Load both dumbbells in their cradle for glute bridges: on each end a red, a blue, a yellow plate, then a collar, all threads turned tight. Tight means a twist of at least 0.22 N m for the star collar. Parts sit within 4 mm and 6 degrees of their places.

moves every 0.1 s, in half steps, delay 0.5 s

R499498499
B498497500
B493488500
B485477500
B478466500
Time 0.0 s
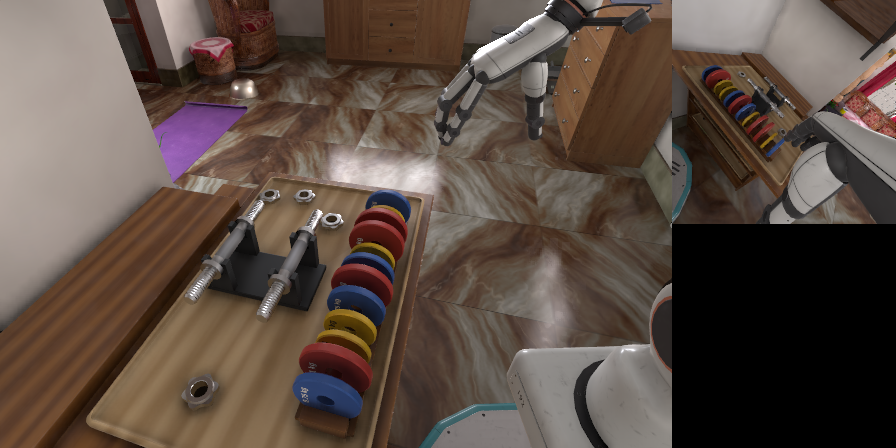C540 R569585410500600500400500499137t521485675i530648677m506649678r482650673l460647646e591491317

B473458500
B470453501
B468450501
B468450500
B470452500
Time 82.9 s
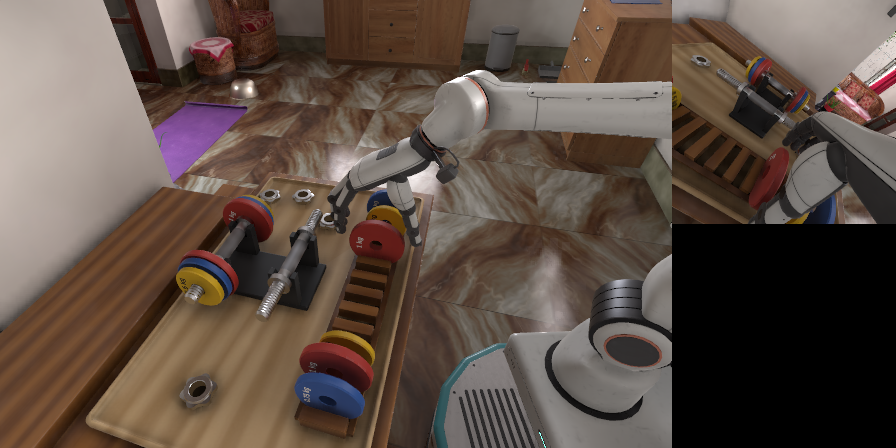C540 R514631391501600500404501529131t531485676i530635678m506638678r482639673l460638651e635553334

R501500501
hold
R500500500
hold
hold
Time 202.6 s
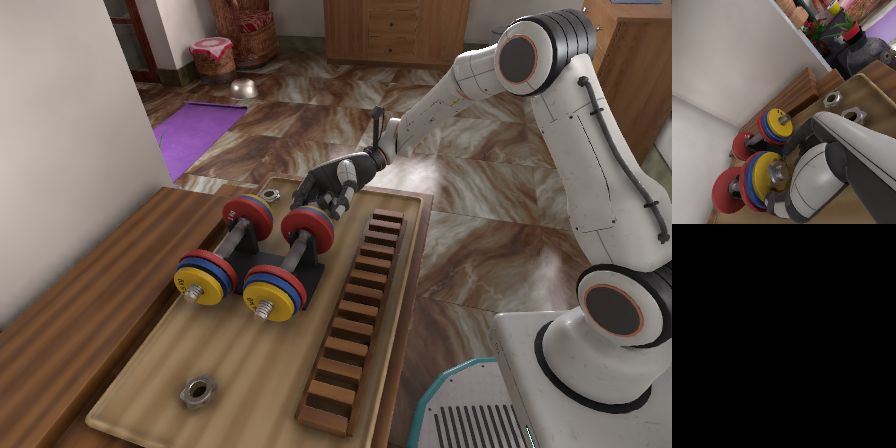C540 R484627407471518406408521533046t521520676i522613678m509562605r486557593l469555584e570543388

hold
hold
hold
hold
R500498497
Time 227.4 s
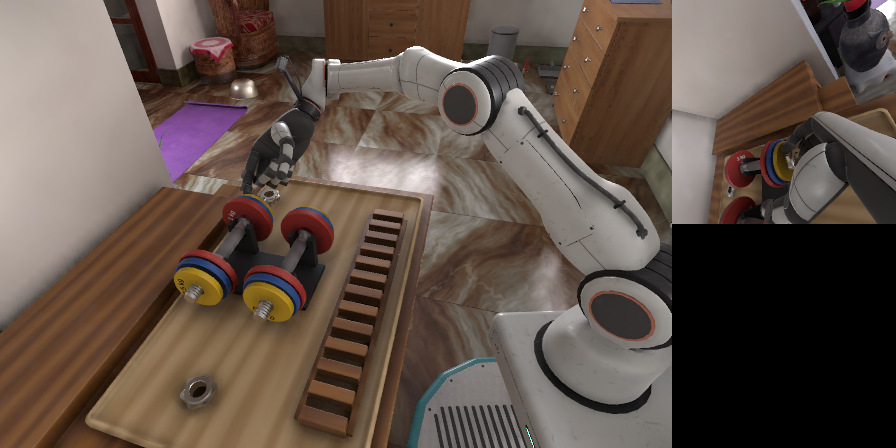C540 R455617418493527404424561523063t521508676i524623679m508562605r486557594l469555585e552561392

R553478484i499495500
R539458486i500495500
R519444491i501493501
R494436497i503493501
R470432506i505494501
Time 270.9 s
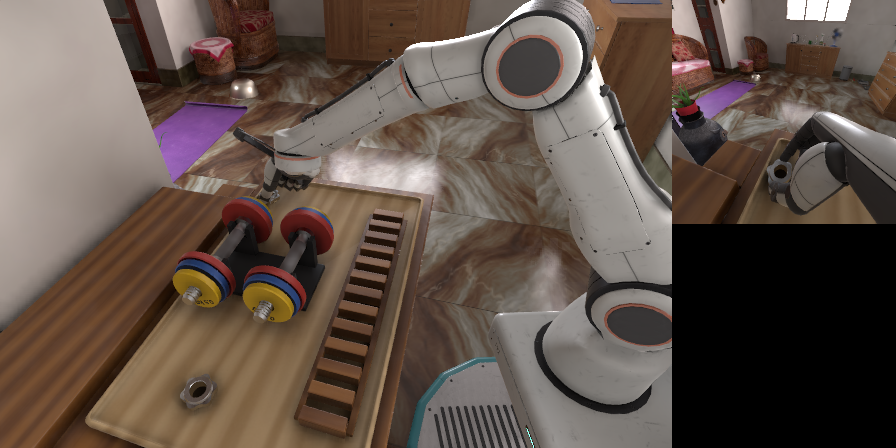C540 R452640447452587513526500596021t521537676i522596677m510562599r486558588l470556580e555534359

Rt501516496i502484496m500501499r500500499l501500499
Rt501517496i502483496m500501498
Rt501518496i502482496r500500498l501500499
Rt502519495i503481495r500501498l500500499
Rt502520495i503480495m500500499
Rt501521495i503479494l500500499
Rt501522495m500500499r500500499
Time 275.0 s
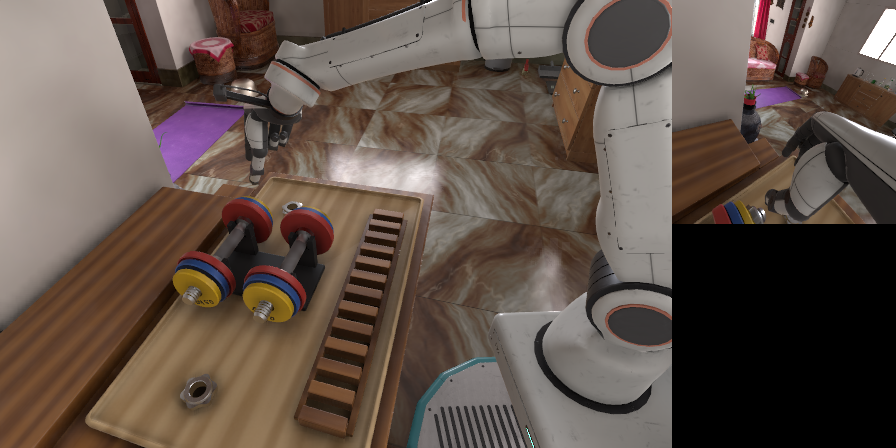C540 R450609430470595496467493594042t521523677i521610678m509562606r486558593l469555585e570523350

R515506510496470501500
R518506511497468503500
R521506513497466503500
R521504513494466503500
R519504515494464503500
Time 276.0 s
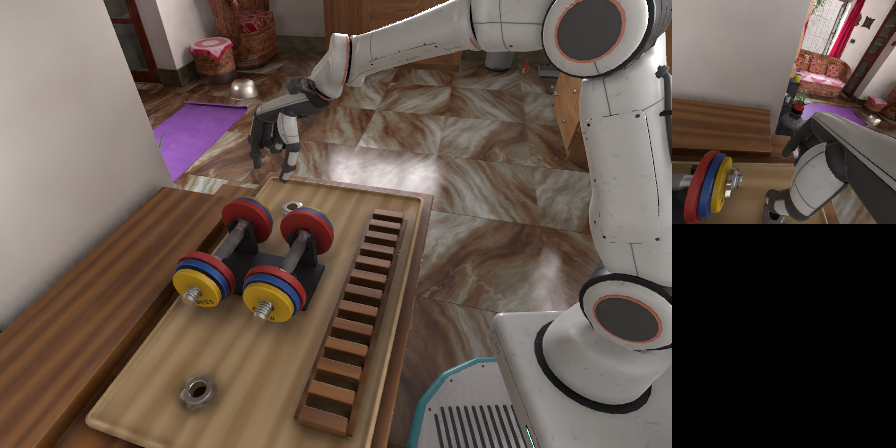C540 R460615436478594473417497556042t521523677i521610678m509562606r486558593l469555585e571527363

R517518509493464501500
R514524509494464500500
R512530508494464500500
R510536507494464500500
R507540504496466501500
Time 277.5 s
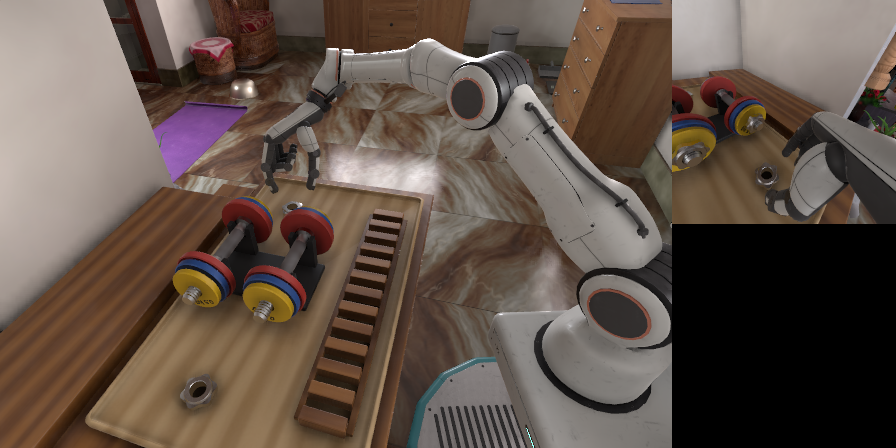C540 R468631441503591458401497486042t521523677i521610678m509562606r486558593l469555585e557558393

R499532482501498499500
R500526492
R502516496500500500500
hold
hold
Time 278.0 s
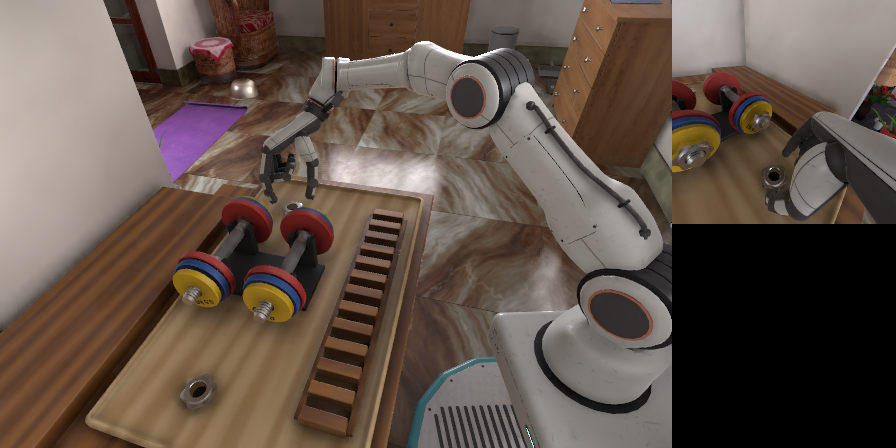C540 R467638434506591458401499484042t521523677i521610678m509562606r486558593l469555585e556556391

hold
Rt500505500i500496500
Rt500511500i500491500
R503496500t500514500i500487500
Rt500512500i500487500
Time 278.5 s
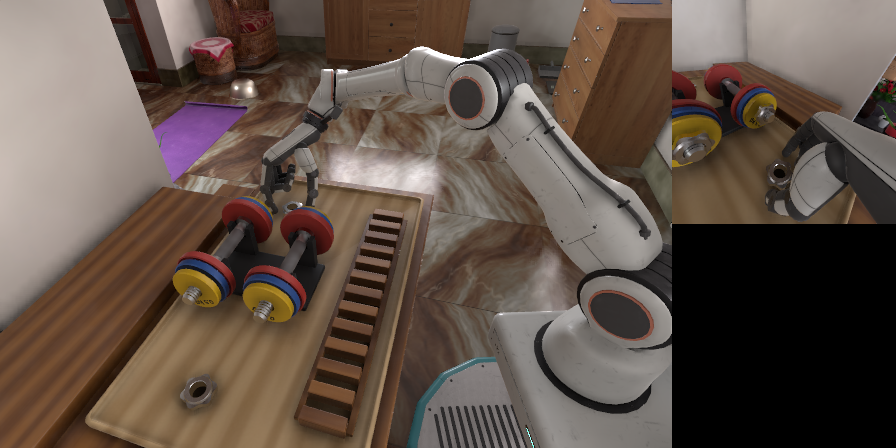C540 R467641434506591458401499484042t521523677i521610678m509562606r486558593l469555585e555556391

Rt501502499i501496499m500500499
Rt501510497i502489497m500500497r500500497l501501497
Rt502521494i503479494m500499495r500500496l501501496
Rt502528492i503473491r500500496
Rt503528492i504472491m500500495r500500496l501501496
Rt503531491i505470490m500500495r500500496
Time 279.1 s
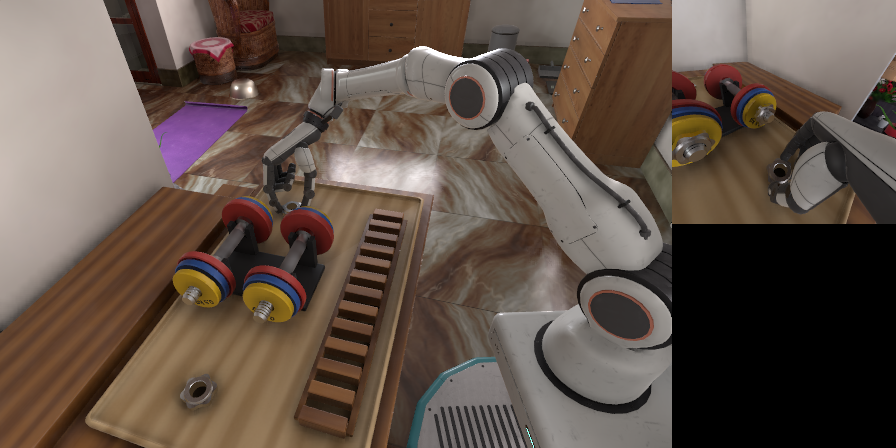C540 R467641434506591458401499484024t521535677i521598679m509562605r486558593l469555585e555556391

Rr500501496l501501497
Rm500500496r500501496l500501497
Rm500500496r500501496l500501497
hold
Ri502470490m500500496r500501496l500501497
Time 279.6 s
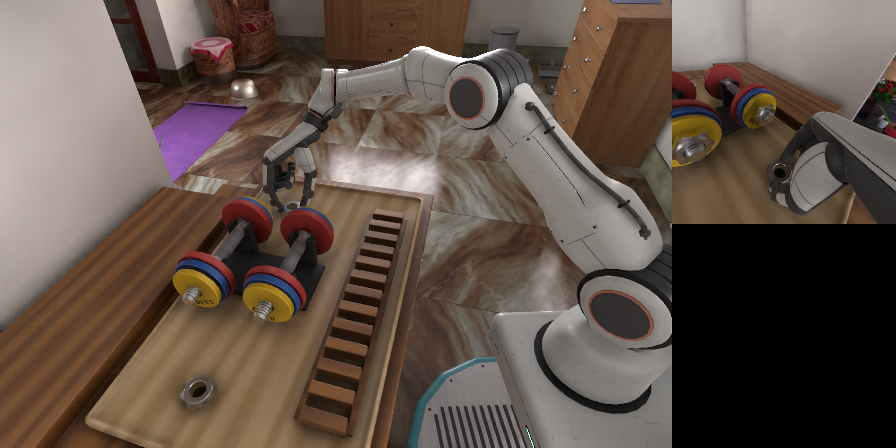C540 R467641434506591458401499484019t522538676i523595677m509562597r486558587l470557578e555556391

R501504499
R501508499m500501497r499502498l500501498
hold
Rm500502499r499502499
hold
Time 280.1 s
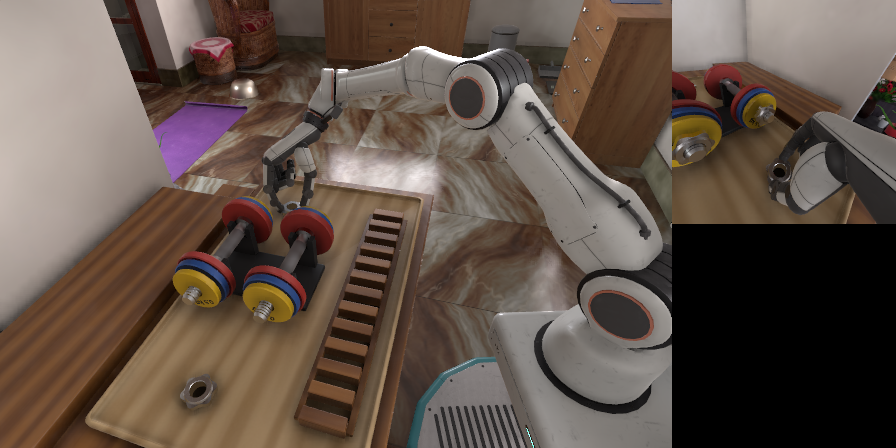C540 R467641434506591458401499484019t522538676i522595677m509562592r486559581l469559574e555556391

hold
R503486497
R503464497
R502428496
R502402496
R502388496
R498390489501500499500
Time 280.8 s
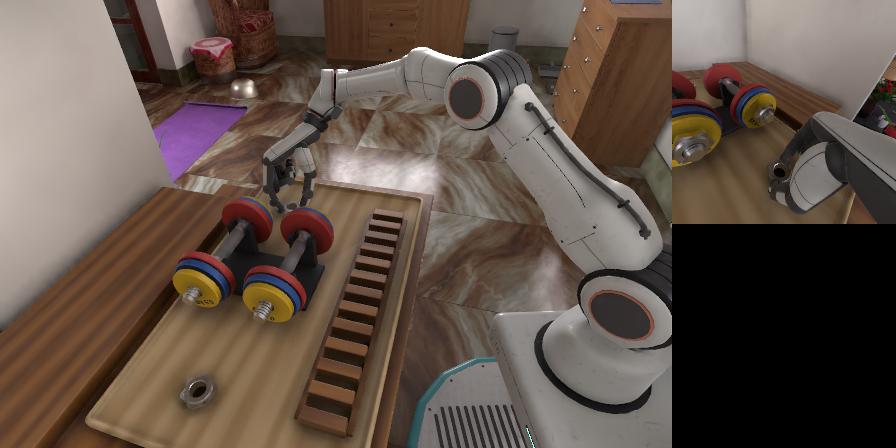C540 R467641434506591458401499483020t523538676i521595677m509564589r485561580l469559573e555556391

R487402466510498496500
R475418438520498492500
R465444412529498490500
R461472397534498487500
R459488391536496486500t501531490
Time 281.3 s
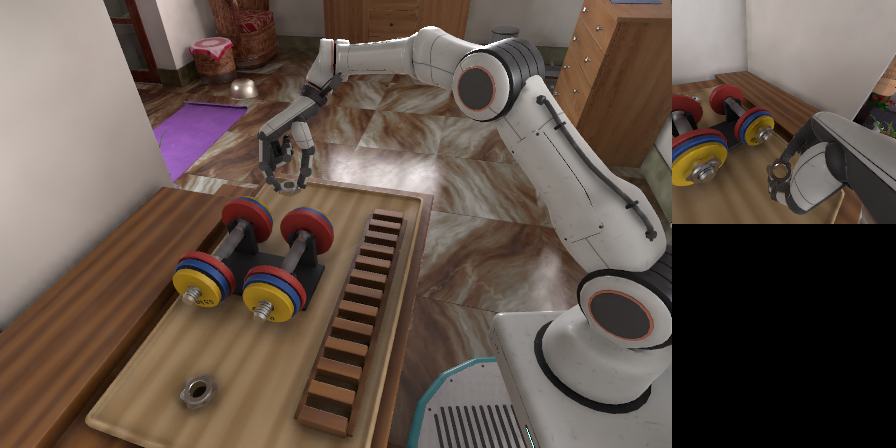C540 R467616433506591459401499484020t522538676i521595677m509564589r485561580l469559573e558550387

R459492394536496489500
R457494395536498489500
R457494395536498489500
R457494392536496489500
R459496394536496489500
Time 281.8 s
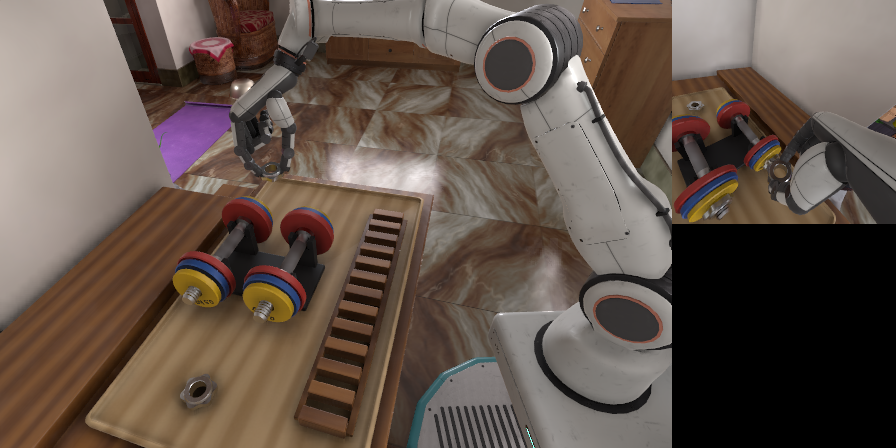C540 R458604412517597484402514484020t522538676i521595677m509564589r485561580l469559573e558534366

R459496394534498490500
R457498395534498490500
R459498397536498489500
R459500397534496487500
R460502398534496487500
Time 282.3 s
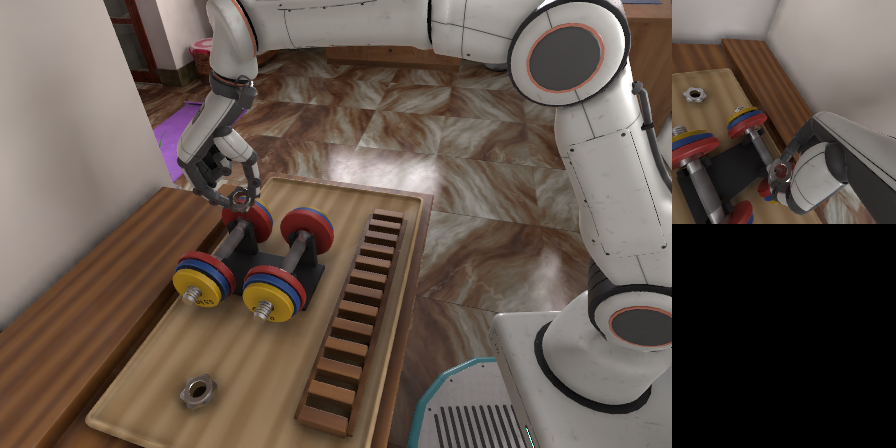C540 R447603388527595515405529488020t520538676i521595677m509564589r485561580l469559573e556529347

R462508407534498487500
R468520418534498487500
R474534434534498487500
R482548454533496488500
R487558471532496487500
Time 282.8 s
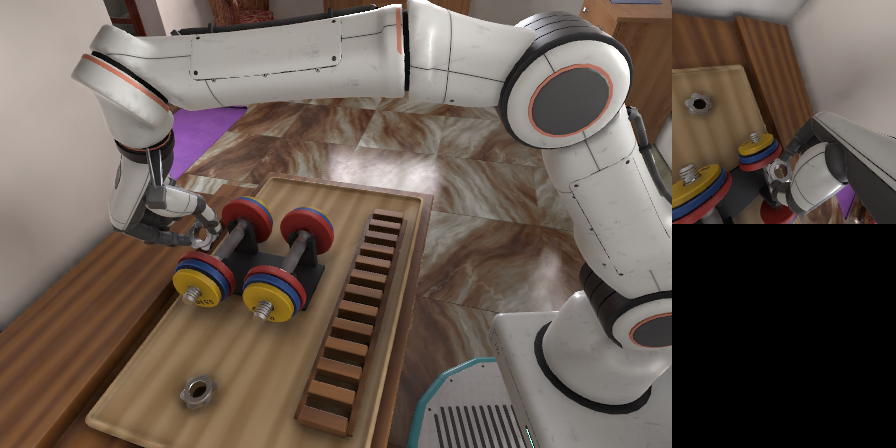C540 R436602361537581545409542498020t520538676i521595677m509564589r485561580l469559573e543536332

R495570486530498488500
R499580496530498488500
R503570503524498491500
R504556504519498494500
R503528506510498496500
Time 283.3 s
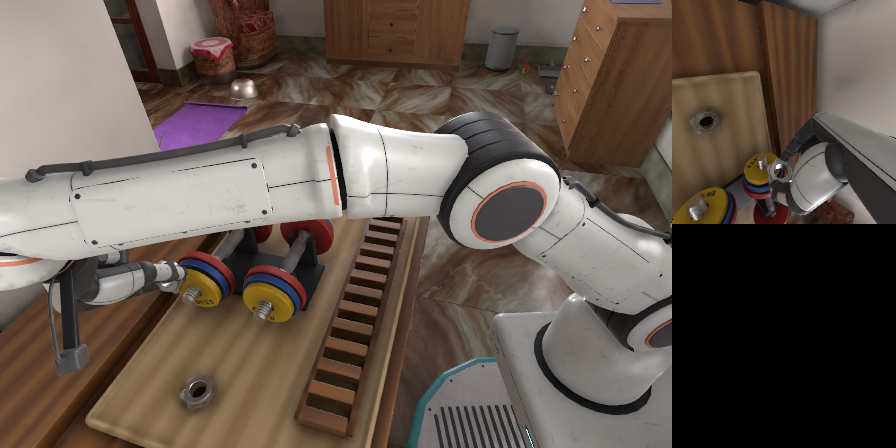C540 R428611343544556570415551512020t520538676i521595677m509564589r485561580l469559573e528554317

R503510503t504531490
hold
R501498501
hold
R503498506503502500500
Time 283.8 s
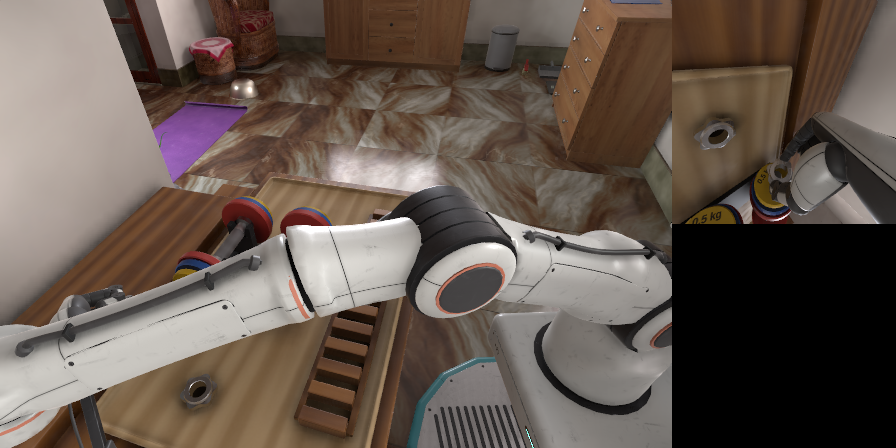C540 R428627343546537580419554522020t520538676i521595677m509564589r485561580l469559573e523565312

R505496512503504500500
R506496516503504500500
R508496520
R509498522
R508498523501500501500
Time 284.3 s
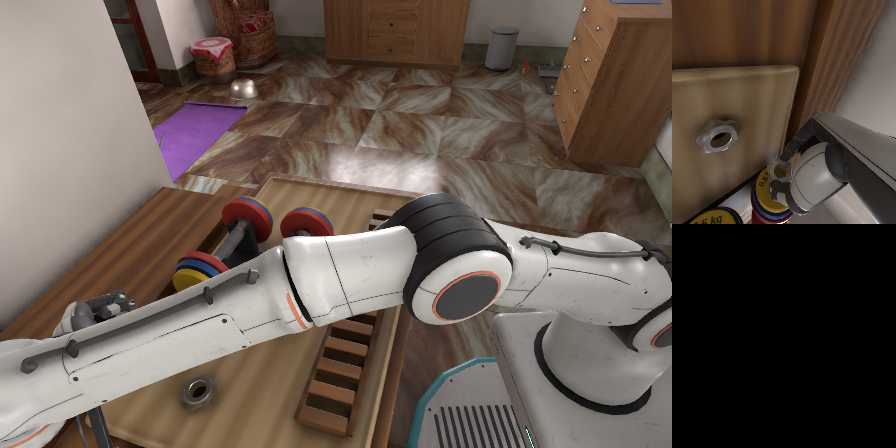C540 R428627343546537580419554522020t521538676i521595677m509564589r485561580l469559573e523565312

R505498514504500516500
R505498509507500529500
R507498507510498534500
R507498507511498536500
R507498507510498537500
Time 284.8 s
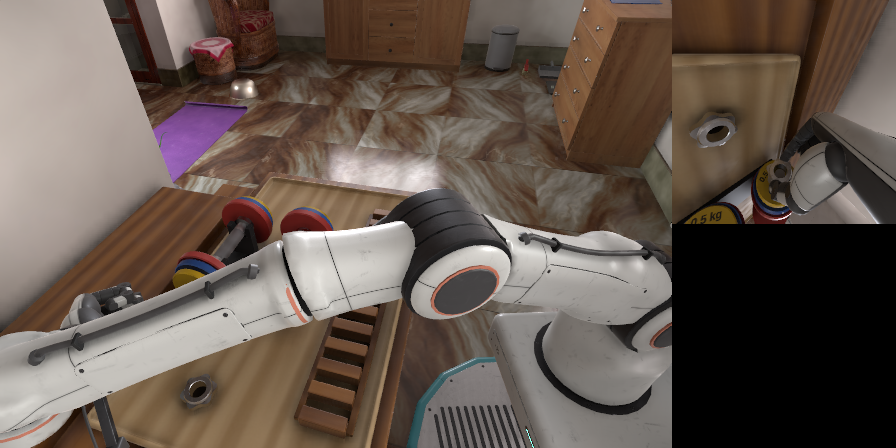C540 R429626348548536580419553525020t522538676i521595677m509564589r485561580l469559573e523563314

R507500507511500539500
R507500507511500536500
R507500507511498536500
R507500507511498536500
R505500509512500533500
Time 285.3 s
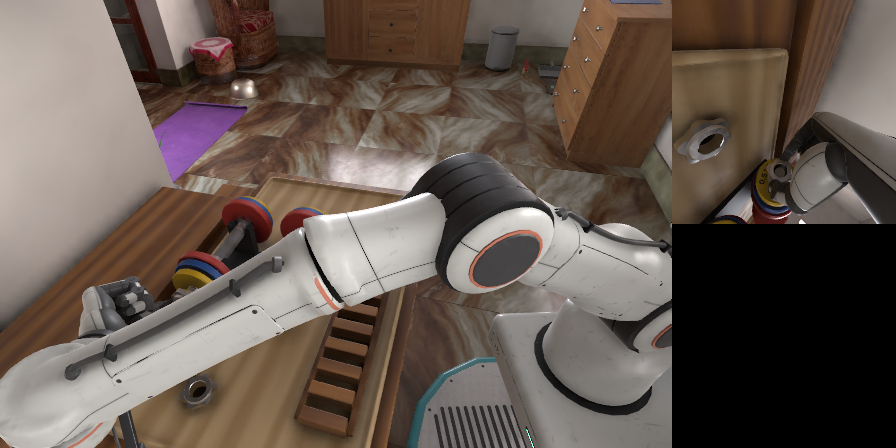C540 R429626348536541584407523528020t522538676i521595677m509564589r485561580l469559573e531552313

R505500509506500521500t500531490
R503500509504500507500
hold
hold
R501498501500500500500
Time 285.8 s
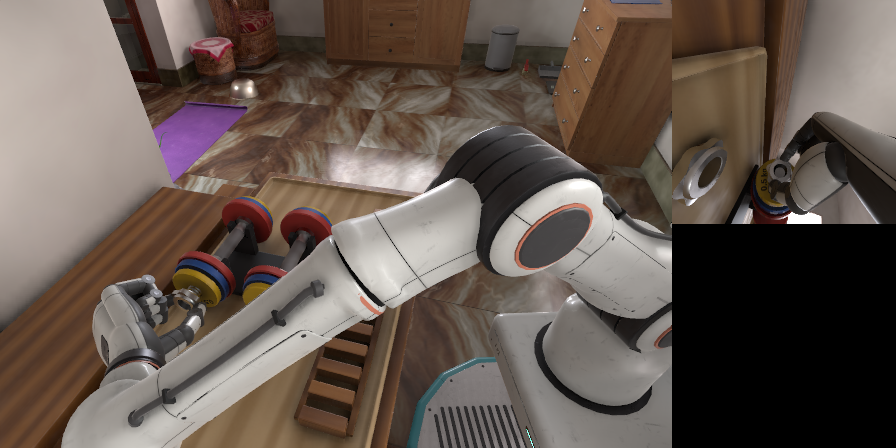C540 R430626347522542588405489529020t522538676i521595677m509564589r485561580l469559573e535547311

hold
hold
hold
R501498501500500500500
hold
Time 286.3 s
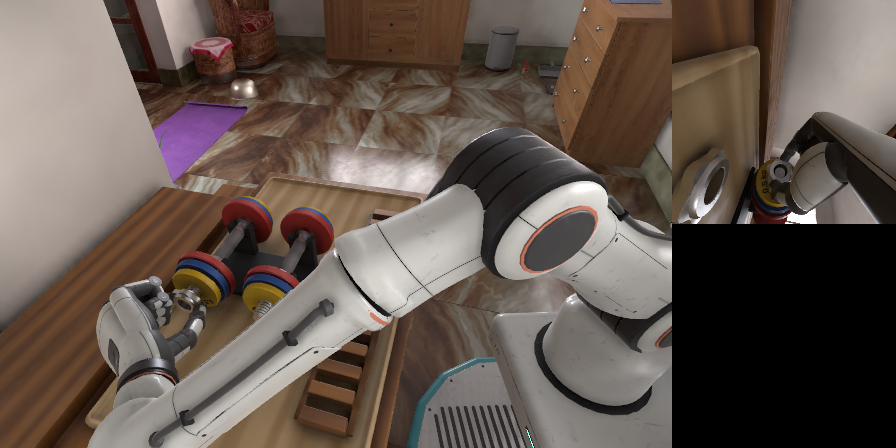C540 R430626347521542588406485529020t522538676i521595677m509564589r485561580l469559573e535548311

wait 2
Rt500529491i505472491
R503498506501498504500t500514497i502486497
R504500510503498509500t501500500i499500500r501500500l499500500
R504500510502498511500t500499500i499501500
R504500507504500510500t500499500i500502500
R504500507504500507500t500499500i500502500
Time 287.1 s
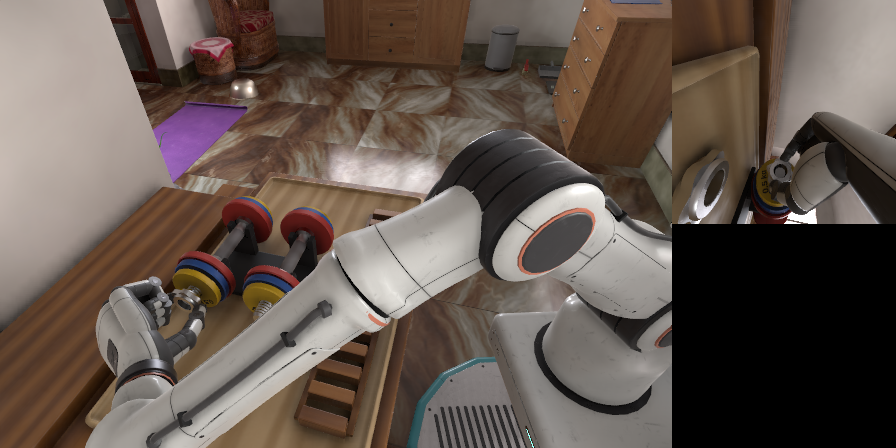C540 R430626347521542588406485530020t521538676i521595677m509564589r485561580l469559573e535548310

R504500507503500506500t499497500i500503500r499500500l501500500
Rt499489500i500510500m500498506r499498505l502498505
Rt500482500i501519500m500497510l501499505
R511500503500498489500t500478500i500521500m500497511r500496506l501498505
R523500501501498475500t500482500i500518500m499500509r500498507l501497505
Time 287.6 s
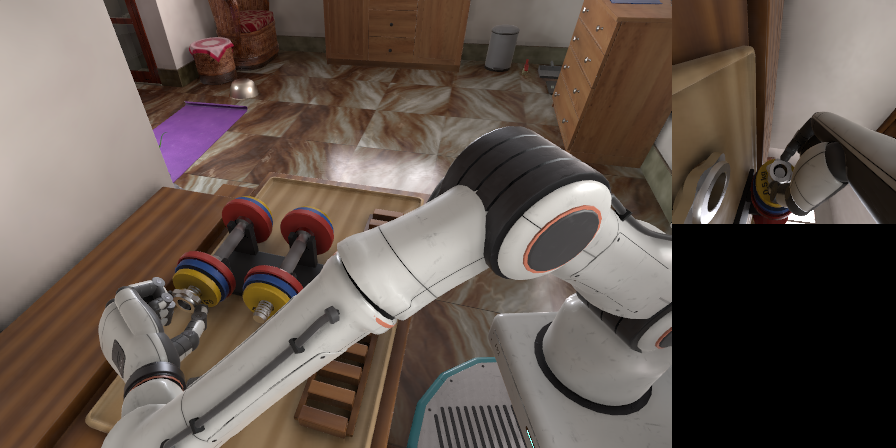C540 R430627347517541590407477528024t522536676i521597677m509564589r487561580l468559572e535548310

R528494498501498469500i500509500m499501506r500499507l501497505
R528488495501496469500r500500506l501498504
R523476495500496470500t500499500l501500503
R516466496498498469500m500500501r500500502
R517462498500500467500l500501502
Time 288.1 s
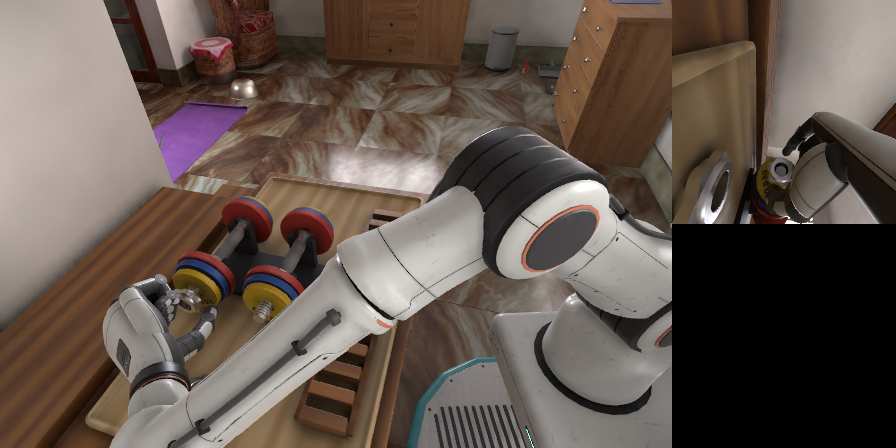C540 R432627349519539590405484527058t521512676i521621678m509561601r486557587l469556579e536546311

R526462495501498469500i500499501
R540472490500498470500
R549484488500498470500i500496501
R549508488501500469500i501492501
R540536490501500466500i505489501
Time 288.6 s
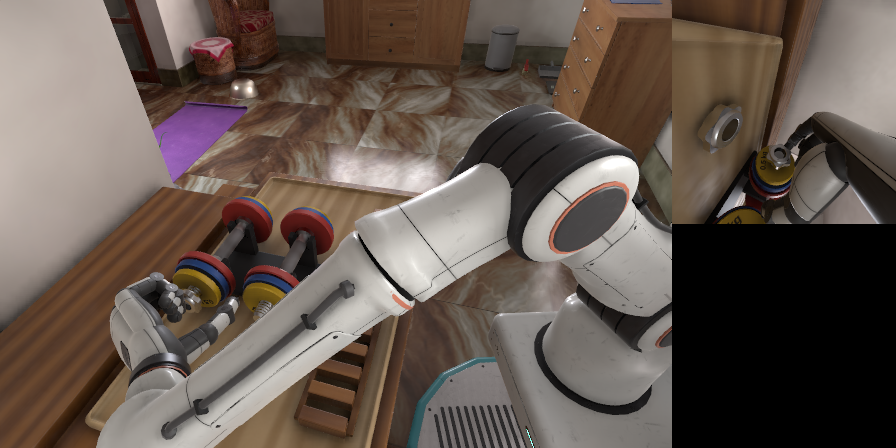C540 R438620347528530591404513525065t521508676i522626678m509562605r486557593l470555584e540543312

R521562497499500460500i505491501
R494564508499500460500i504504500
R465542516500500465500i502508500
R447528519500498465500i501512500
R436502522500498467500i499513500
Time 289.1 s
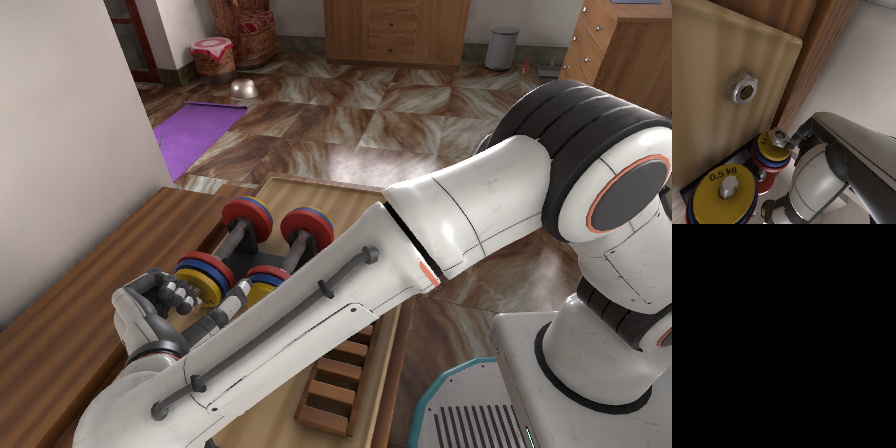C540 R447614344531522593409534522063t521508676i517622678m509562605r486557594l469555585e544539311

R436480522500498473500i498511499
R450460519501498486500i498506499
R471448513i498501499
R497442506500498500500i498497500
R518444499i498494501
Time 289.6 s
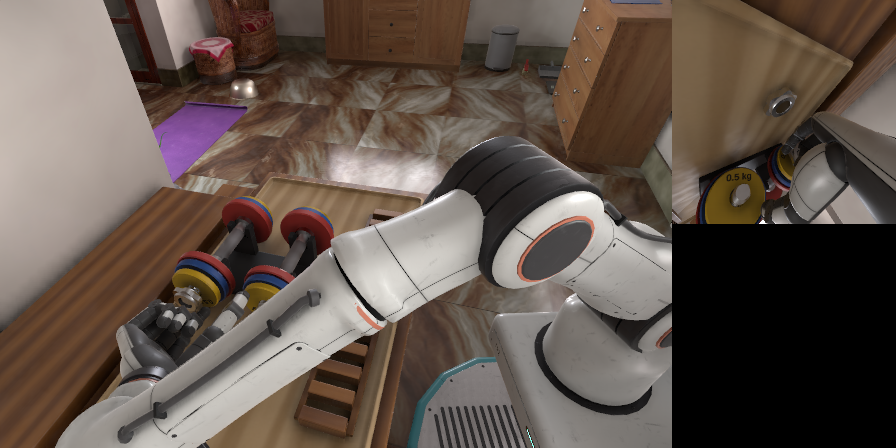C540 R440626347536509593428566522064t521508676i524623679m509562605r486557594l469555585e530555310

R540456490i500492501
R553474486
R557500485i502492501
R557526485i503494501
R541548492i504498501
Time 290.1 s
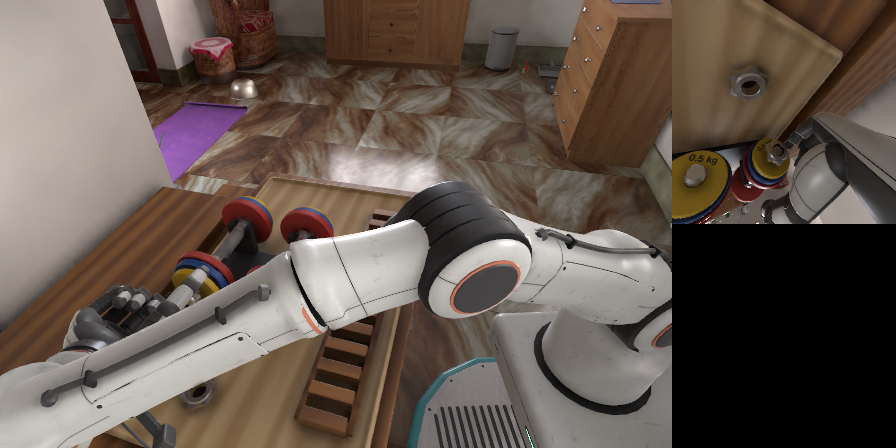C540 R434613349536506593433571521067t521508676i521629677m509562605r486557594l469555585e527557311

R521558499i503502500
R497560506i502505500
R476552512i501507499
R458534517i500508499
R448512521i499509499
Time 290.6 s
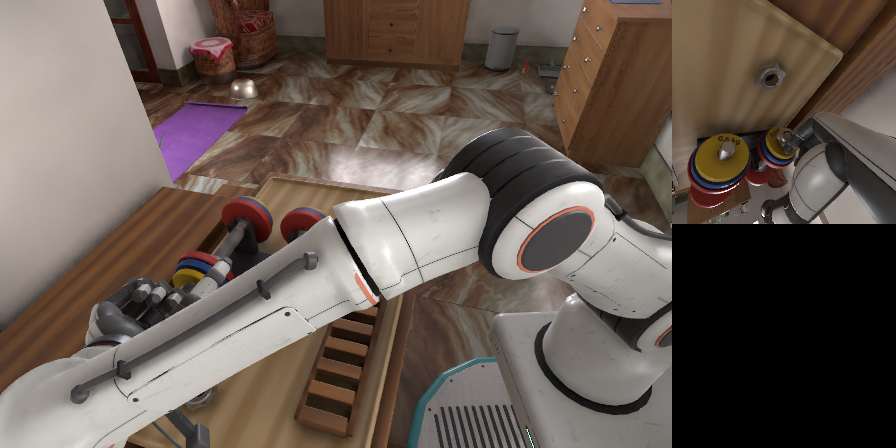C540 R446613345534506594431570520062t521508676i520619678m509562605r486557594l469555585e536547310

R448486521
R457464518i498504500
R477448510
R498444504i498499500
R520446495i499497500
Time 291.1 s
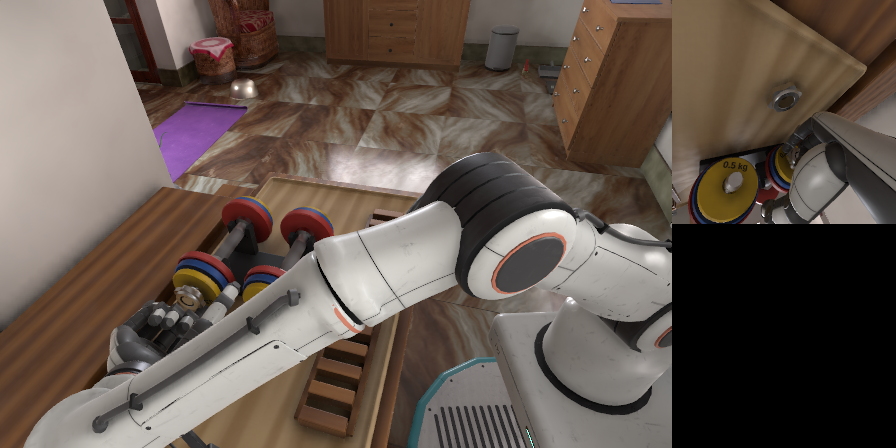C540 R439625348536506593433571521064t521508676i523624678m509562605r486557594l469555585e528557310

R539456489i500494500
R553476486i501493501
R560500485i502492501
R556528486i503494501
R541550492i503498501
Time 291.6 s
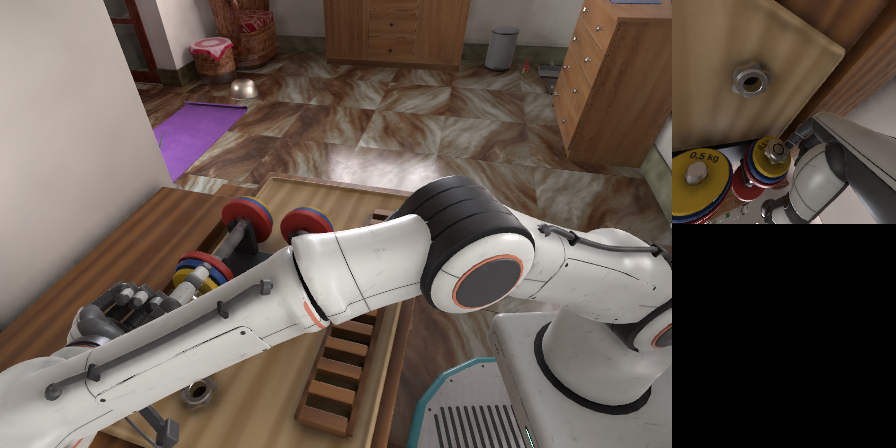C540 R433614350536506593433571521067t521508676i521630677m509562605r486557594l469555585e528557312

R518560499i503502500
R496562507i502505500
R474550513i501507500
R457534518i500508500
R448508521i499508499
